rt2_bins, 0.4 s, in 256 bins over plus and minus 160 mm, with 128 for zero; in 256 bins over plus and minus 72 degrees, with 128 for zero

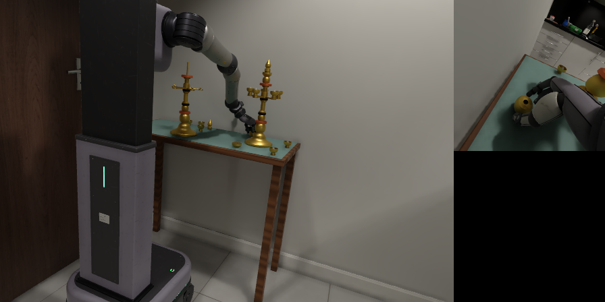R 627 -261 784, 43 -8 -90, -19 -98 0, 27, tips 13 12 105, 13 66 105, 5 37 62, -8 34 55. Base. Camera -908 -721 1089, 90 35 -25, 38 -92 10

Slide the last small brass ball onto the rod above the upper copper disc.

0 128 128 128 128 128 128 241 128 130 128 129 123 127 128 128 127 128 128 127 128 128 128
